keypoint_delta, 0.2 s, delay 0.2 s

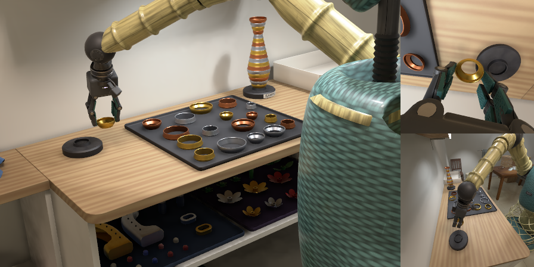R -318 573 1629, -11 95 29, -93 1 -38, 56. Camera 669, -2 37 93, 100 5 0

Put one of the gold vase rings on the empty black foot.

R436507476482500503496498493
